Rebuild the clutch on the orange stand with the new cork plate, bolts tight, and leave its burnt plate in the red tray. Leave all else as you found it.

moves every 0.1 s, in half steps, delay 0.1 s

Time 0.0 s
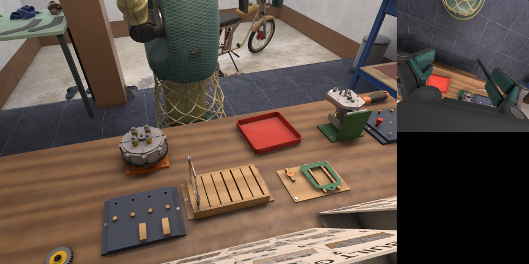C541 R551562479500600500596500530112e433483493

hold
B505500500
B518500500
B532500500
B538500500
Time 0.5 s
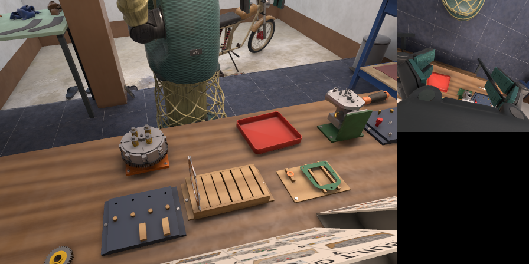C541 R552562475500600499595500530112e434483490

B534500500
B521500500
hold
hold
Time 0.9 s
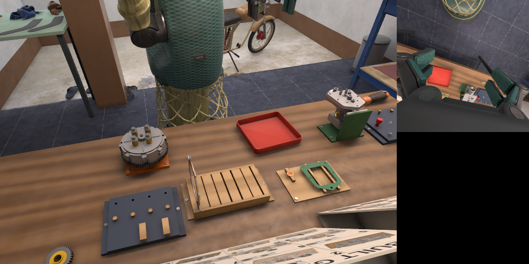C541 R556562463500600500596500530112e438483477

hold
hold
hold
hold
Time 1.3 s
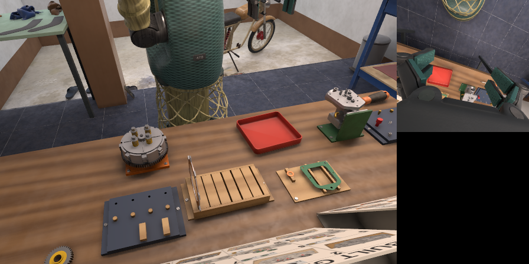C541 R556562463500600500595500530112e438483476

R468506476500514500460
R435512449500530500460e443498503
R412514435500538500460e429500503
R408516430500540500460e429502505
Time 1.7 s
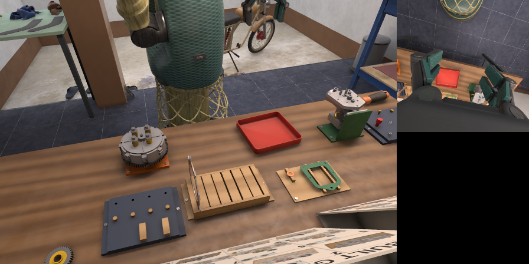C541 R547564456500600500599500516078e432482477

R410518432500540500460e431502507
R408516430500542500472e434502510
R407516429500542500500e439504510
R407516429499542501500e443506511
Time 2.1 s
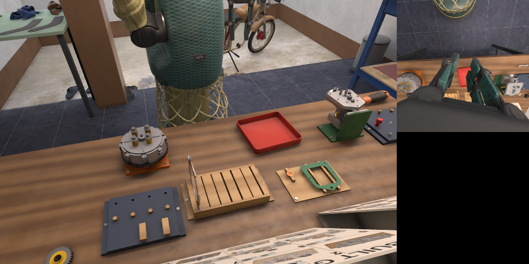C541 R527568441501600500599499484028e417483478

R410516429500542503500e448506510
R408516428500542503500e450506510
R408516428499542501500e453506510
R408516430499542501500e456508510
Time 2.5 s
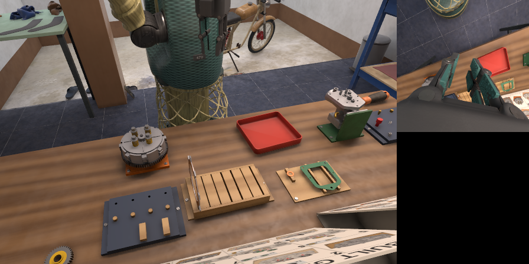C541 R506571425500600501589500455028e404485480

R408516430499542501500e460508508
R408516428499542501500e465508507
R410516429499542501500e470508504
R410516429499542501500e475510503
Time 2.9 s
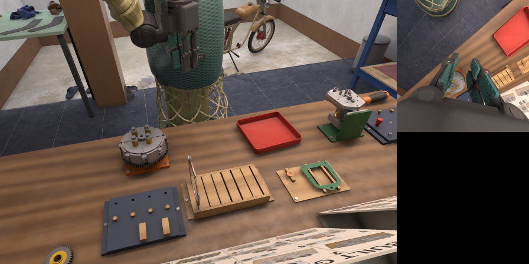C541 R486575409501600500570500429028e394487481

R408516428499542501500e477510500
R408516428500542503500e480510497
R408516428499542501500e483510494
R411522430499540501500e486512491
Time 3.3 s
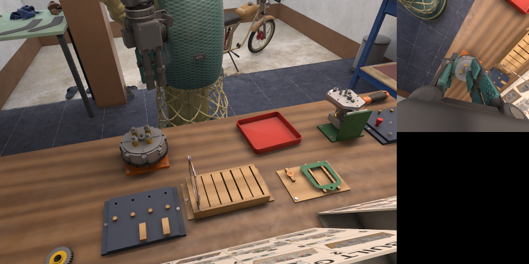C541 R466579394501600501545500410028e388490481

R425542442499534501500e492514483
R444566455500526503500e496518476
R470574476e500516475
R492566491499504501500e503512480
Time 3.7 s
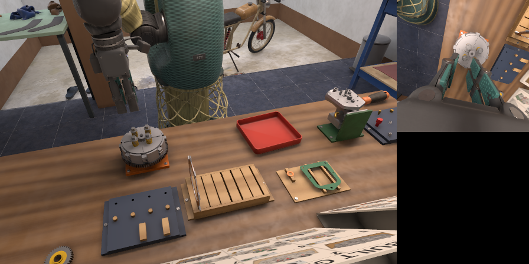C541 R451590383501600501523501403028e385494477

R501536501e504504490
Re501500499
R501498501
hold
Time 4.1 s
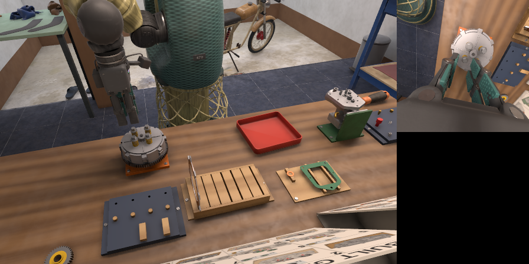C541 R451596382500600500522500403028e386495474

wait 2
R503498500
hold
R503500500
hold
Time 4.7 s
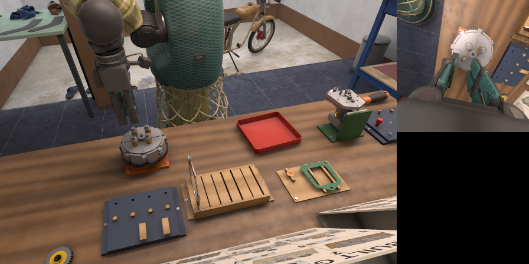C541 R451596382500600500522500403028e386495474

hold
hold
R503506500
R504514499
R506518497
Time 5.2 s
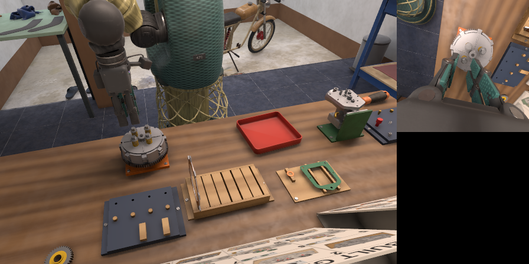C541 R451597382500600500522500403028e386495474

R504518496
R501512499
R501506501
hold
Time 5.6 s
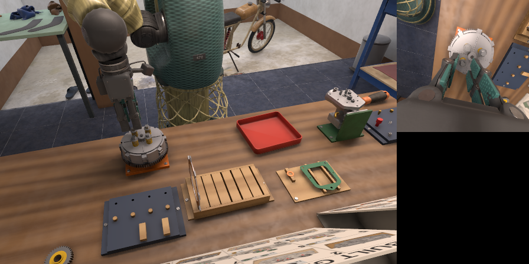C541 R452601381500600500523500403028e387496472

hold
hold
R500504500500500500487
R500510500
R501518499e497508492
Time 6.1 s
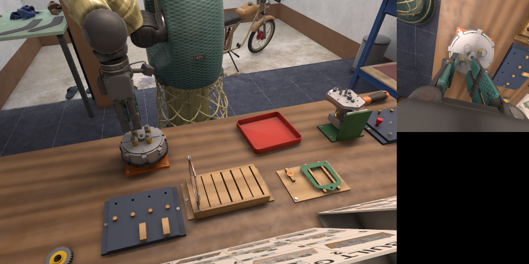C541 R452601382500600500523500403025e388496472

R500522500e499508490
R500516500e500504494
Re499502499
hold
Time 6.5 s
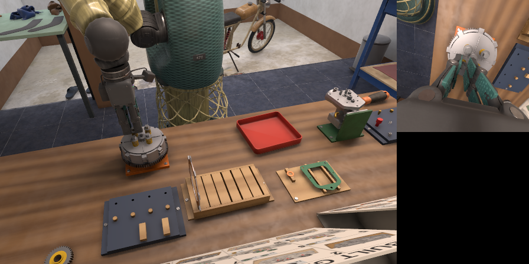C541 R452605381500600500523500403015e388497470

hold
R500500500500500500485
hold
hold
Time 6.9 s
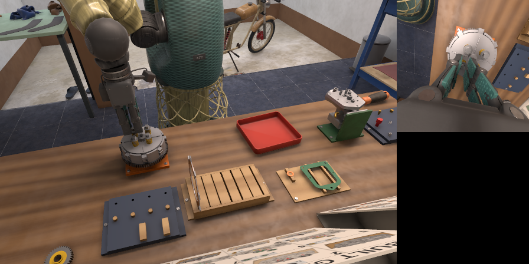C541 R452605381500600500523500403015e387497470

hold
R500498500
hold
hold
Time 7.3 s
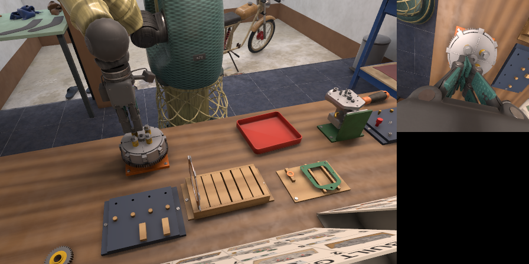C541 R452605381500600500523500403001e387497470

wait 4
R500496500499492501500
R500496500499476501500
R499498501500458500500
R499498501500442500500
